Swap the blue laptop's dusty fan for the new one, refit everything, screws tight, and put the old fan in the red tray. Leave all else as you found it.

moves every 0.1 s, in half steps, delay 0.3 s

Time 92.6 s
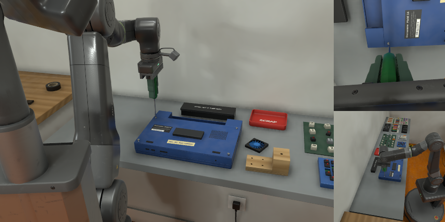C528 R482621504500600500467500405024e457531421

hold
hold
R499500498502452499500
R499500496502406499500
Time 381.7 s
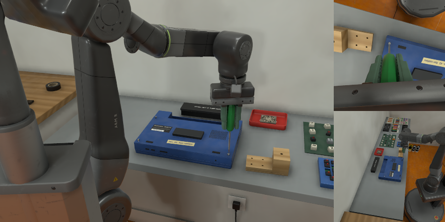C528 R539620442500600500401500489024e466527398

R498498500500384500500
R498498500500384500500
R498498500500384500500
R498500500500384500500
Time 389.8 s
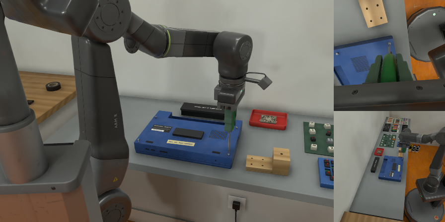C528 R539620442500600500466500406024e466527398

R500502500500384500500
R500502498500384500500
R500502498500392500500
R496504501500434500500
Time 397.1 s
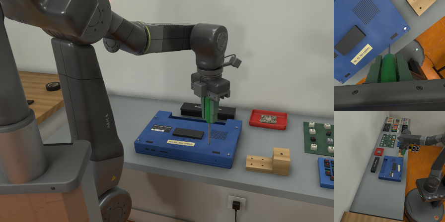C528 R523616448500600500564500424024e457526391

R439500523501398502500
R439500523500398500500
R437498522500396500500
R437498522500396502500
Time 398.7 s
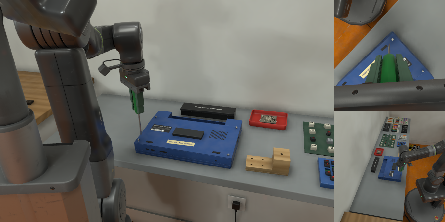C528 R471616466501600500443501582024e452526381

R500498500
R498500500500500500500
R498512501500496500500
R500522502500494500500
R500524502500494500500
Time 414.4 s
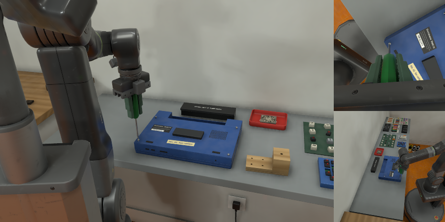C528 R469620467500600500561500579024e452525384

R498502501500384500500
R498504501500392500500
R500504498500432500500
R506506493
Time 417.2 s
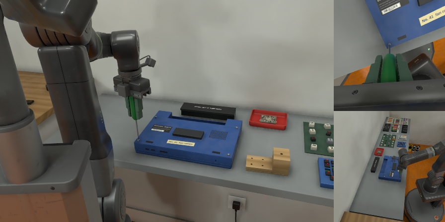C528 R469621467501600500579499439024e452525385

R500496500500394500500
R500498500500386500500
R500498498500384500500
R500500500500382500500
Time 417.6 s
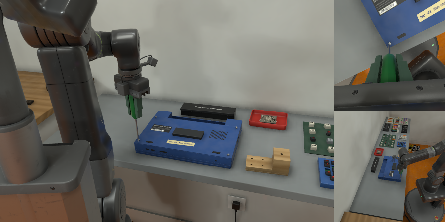C528 R469620467500600500580500439024e452525384

R500500500500384500500
R498500500500384500500
R499498498500384500500
R500500498500384500500
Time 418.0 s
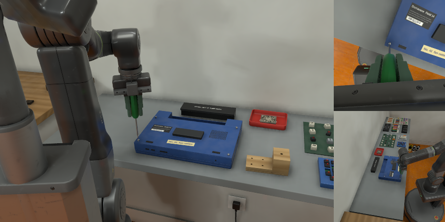C528 R469620467500600500597500524024e452525384

R500500500500382500500
R500500500500382500500
R500502502500384500500
R500504502502384500500
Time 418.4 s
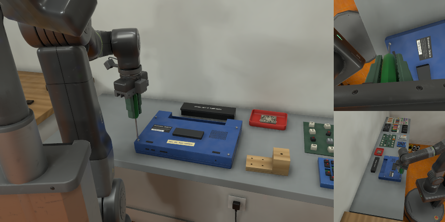C528 R469620467500600500553500585024e452525384

R498504500502392500500
R501504496500434500500
R505504495500476500500
R505504495
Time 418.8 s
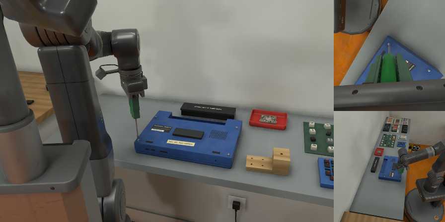C528 R469621468500600500456500590024e452525385

hold
hold
hold
R500500500499548498500
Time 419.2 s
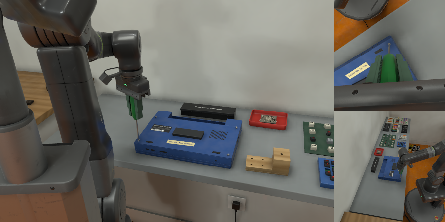C528 R469621467499600500431499572024e452525384

R498500501499594498500
R498500501498608500500
R498500500500610500500
R500500500500610500500
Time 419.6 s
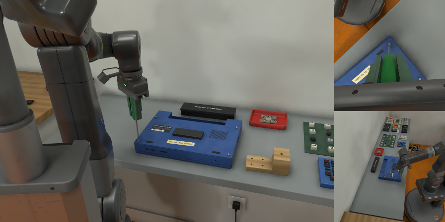C528 R469622467500600500443499582024e452525384

R500500500500610500500
R500500500500610502500
R498500500500610500500
R498500500500610500500
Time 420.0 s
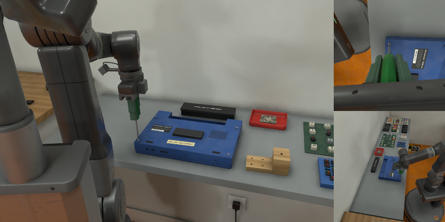C528 R469622467500600500533500595024e452525384

R498500500500608500500
R500500500500608502500
R500500500500610502500
R500498500500610502500
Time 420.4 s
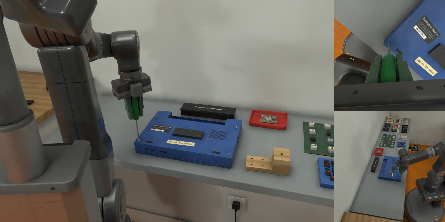C528 R469622467501600500588499548024e452525384

R498498500500610500500
R498498500500610500500
R498498500502598500500
R500494500501538502500
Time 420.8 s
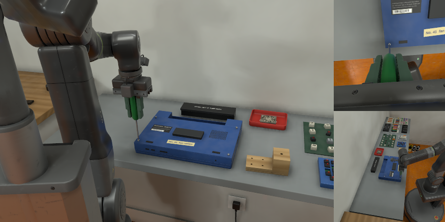C528 R469622467500600500590500457024e452525385

R500492500501468502500
R498494500500420500500
R498496500500394500500
R500498500500386500500
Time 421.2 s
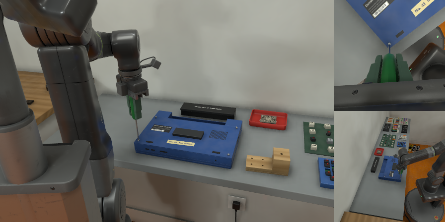C528 R469621467500600500562500422024e452525384

R500498500500384500500
R500498500500384500500
R500500500500384500500
R500500498500382500500
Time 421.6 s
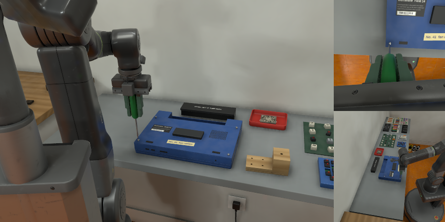C528 R469620467500600500599500490024e452525384

R500500498500382500500
R500500498500384500500
R500500500500384500500
R498500501500384500500
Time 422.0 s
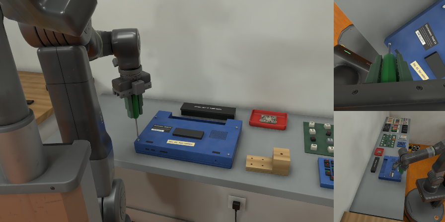C528 R469620467500600500570500572024e452525384

R498502501500384500500
R500502502500384500500
R500504500502392500500
R501504496502432500500
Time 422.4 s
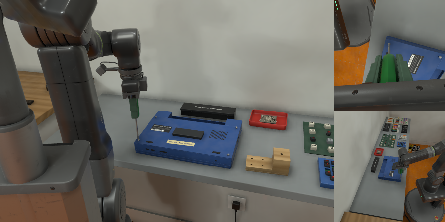C528 R469620467500600499488501599024e452525384

R504504493500476500500
R505504495
hold
hold
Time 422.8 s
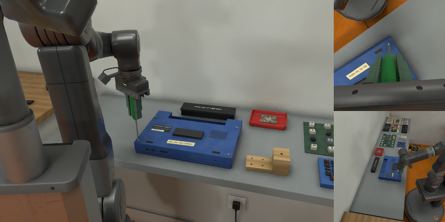C528 R469621467500600500432500573024e452525384

R500500500499548498500
R498500501499594498500
R498500501499608498500
R498500500500610500500
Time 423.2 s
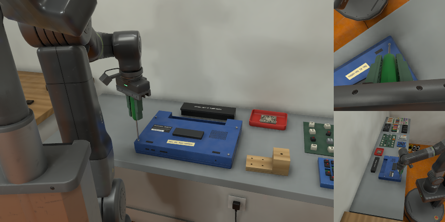C528 R469622467499600500435499576024e452525384

R500500500502610500500
R500500500500610500500
R500500500500610502500
R498500500500608500500
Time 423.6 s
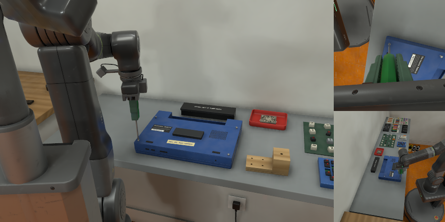C528 R469622467500600500512500599024e452525384

R498500500500608500500
R498500500500610502500
R500500500500610502500
R498500500500610502500
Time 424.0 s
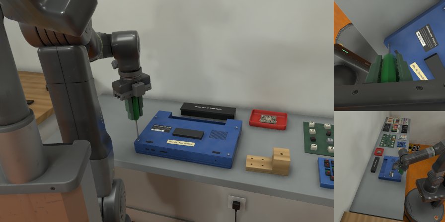C528 R469622467501600500582499557024e452525384

R498498500500610502500
R498498500500610502500
R498498500500610502500
R498498500502598500500
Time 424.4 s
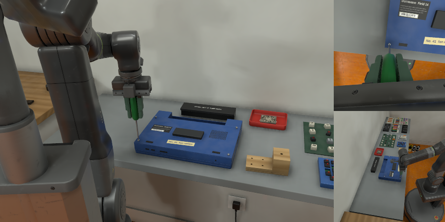C528 R469622467500600500597500477024e452525385

R500496502502536500500
R500492502500468502500
R500492500500420502500
R500496500502394500500
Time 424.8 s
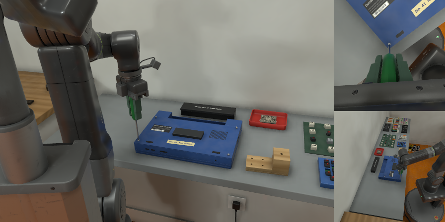C528 R469621467501600500557500418024e452525384

R498498500500386500500
R499498498500384500500
R500500498500384500500
R500500498500384500500
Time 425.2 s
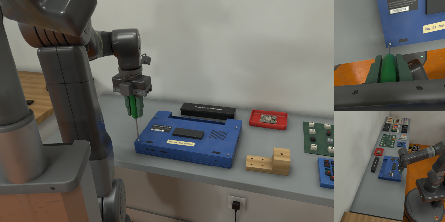C528 R469620467500600500595500468024e452525384

R500500500500384500500
R500498500500384500500
R500498500500382500500
R500500500500382500500
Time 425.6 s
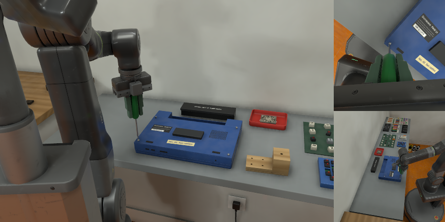C528 R469620467500600500584500554024e452525384

R500502500500384500500
R500502500502384500500
R498502501502384500500
R498502501500392500500
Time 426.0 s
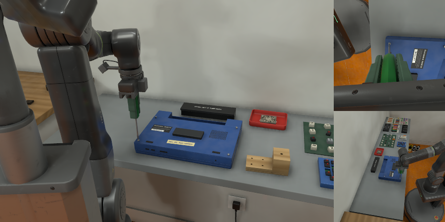C528 R469620467500600499510501599024e452525384

R500504498500432500500
R506506493
hold
hold
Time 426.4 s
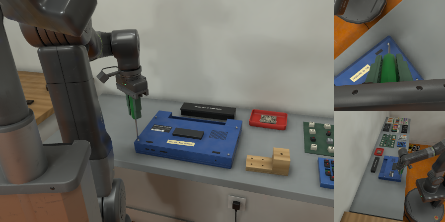C528 R469621468500600500435500576024e452525385

R500500498499500498500
hold
R500500498498508500500
R500500500498546500500
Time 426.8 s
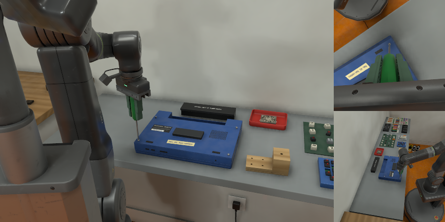C528 R469622467499600500432499573024e452525384

R498500501498588500500
R498500501498606500500
R498500500500608500500
R498500500500610500500
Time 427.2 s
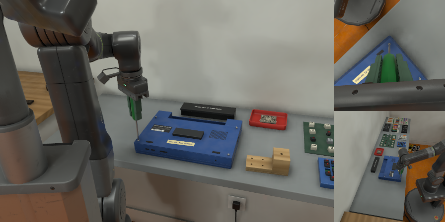C528 R469622467500600500443500582024e452525384

R500500500500610500500
R500500500500610500500
R500500500500610500500
R500500500500608500500
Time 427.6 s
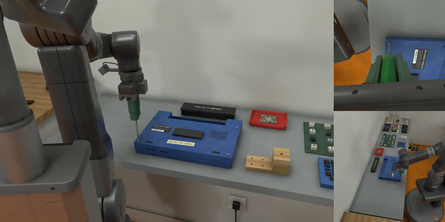C528 R469622467500600500532500595024e452525384

R500500500500608502500
R498500500500610502500
R498502500500610500500
R498502500500608500500
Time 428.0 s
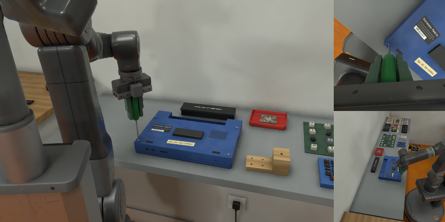C528 R469622467500600500587500549024e452525384

R500502500500610502500
R500502500501610502500
R498502500501610502500
R498502500500610502500
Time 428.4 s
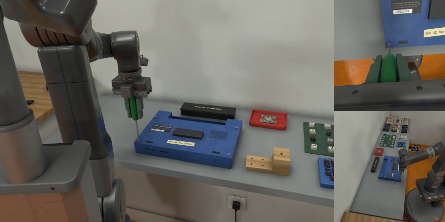C528 R469622467501600500591499458024e452525385

R498502500500606502500
R498502500501598502500
R498502500502586500500
R498502501500572502500
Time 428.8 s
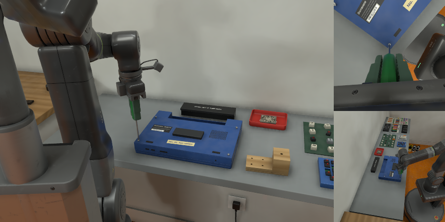C528 R469622467501600500529500404024e452525385

R500502502500558502500
R498502500501534502500
R498502500
hold
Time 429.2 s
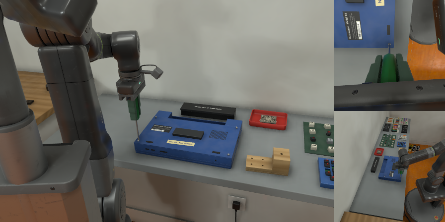C528 R469622467501600499470500405024e452525385

hold
R498500501500486502500
R498496501500474502500
R501480502502476500500
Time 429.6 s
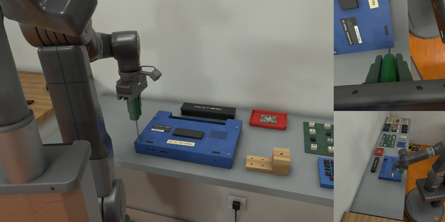C528 R469622467501600500461500408024e452525385

R503466505502476500500
R505470514500450500500
R509482525498418500500
R512492529500402500500
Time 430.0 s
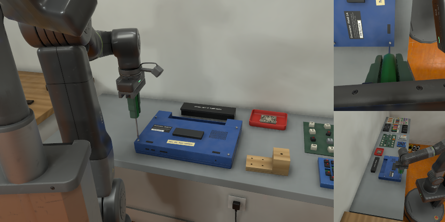C528 R469619468500600501476501403024e452525384

R511496531500396500500
R511498531500394500500
R513500532500396500500
R514500530502396500500
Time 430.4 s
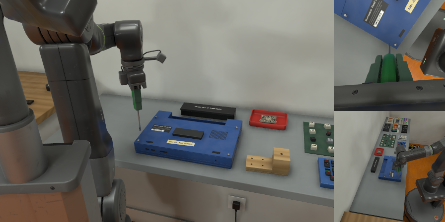C528 R471616473500600500538500407024e453525387

R512500529500394498500
R512500529500394498500
R511500531500396500500
R511498531500396500500
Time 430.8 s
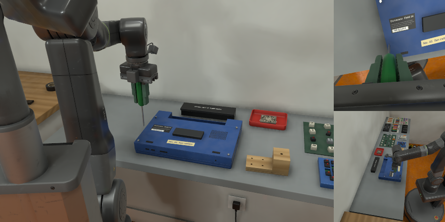C528 R474615480500600500593500463024e453526395

R512498529500394500500
R512500529500394500500
R512500529500394500500
R512500529502394500500
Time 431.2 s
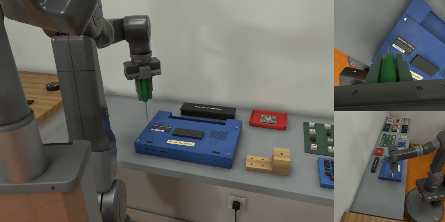C528 R476615487500600500595500532024e454527402

R512498529502396500500
R512498529500396500500
R512498529500396498500
R512500529500398500500
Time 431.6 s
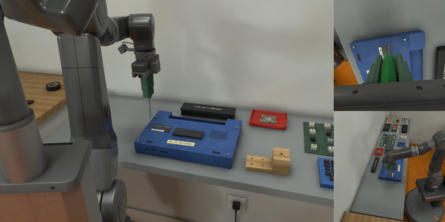C528 R479616494500600500532500595024e455528409

R510498527500404500500
R508498520502426500500
R506498512502450500500
R503498505500474500500
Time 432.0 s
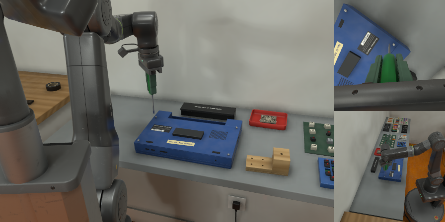C528 R482616501500600499456501590024e456530416

R500500500500492500500
hold
hold
R499498498500500500500
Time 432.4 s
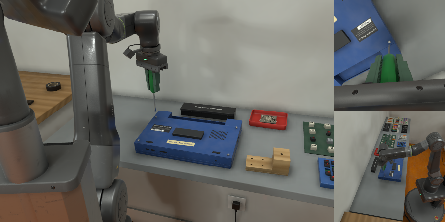C528 R483616504500600500429500571024e456531419

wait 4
R498510500500498500500
R498522500
R498524500500498500500
R498516500
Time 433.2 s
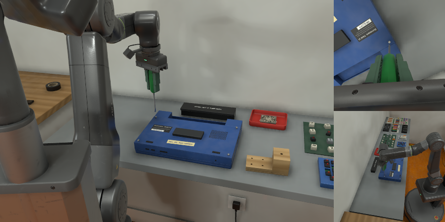C528 R482616504500600500429500571024e456531419

R501508496
R506504493
R503502495
R498504500
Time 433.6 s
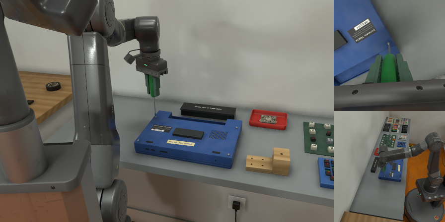C528 R482620504500600500428500570024e456531421

hold
hold
hold
R500500500500546500500
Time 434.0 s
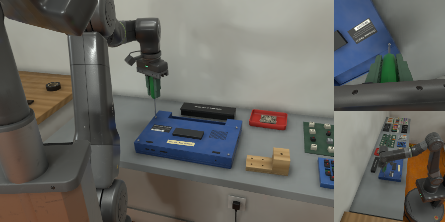C528 R483621504500600500428500570024e457531421

R500500500500594500500
R499498498500608500500
R499498498500608498500
R499498498500610498500
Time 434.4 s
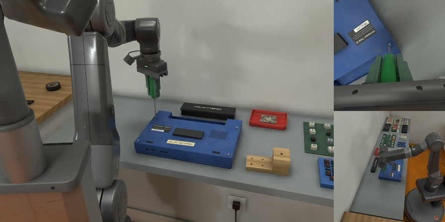C528 R483621504500600500439500579024e457531421

R500498498500610500500
R500498498500610500500
R500498498498610500500
R499498498498608500500
